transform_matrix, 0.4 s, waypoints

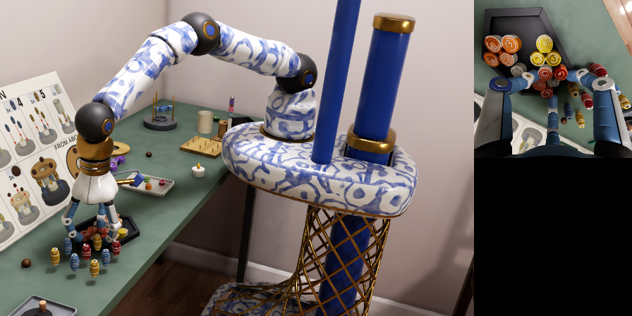R 340 533 812, 1 -2 -100, -25 97 -2, 49, tips 0 -33 147, 28 16 146, -28 16 146. Base. Camera -180 1346 1405, 25 -89 -39, -95 -31 10
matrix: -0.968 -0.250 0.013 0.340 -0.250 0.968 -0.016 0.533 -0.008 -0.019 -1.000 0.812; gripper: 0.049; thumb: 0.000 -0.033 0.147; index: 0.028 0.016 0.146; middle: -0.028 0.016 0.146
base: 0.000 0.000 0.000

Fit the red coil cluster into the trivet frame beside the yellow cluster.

matrix: -0.967 -0.255 0.013 0.339 -0.255 0.967 -0.016 0.533 -0.008 -0.019 -1.000 0.807; gripper: 0.034; thumb: 0.000 -0.023 0.144; index: 0.019 0.007 0.143; middle: -0.021 0.009 0.144
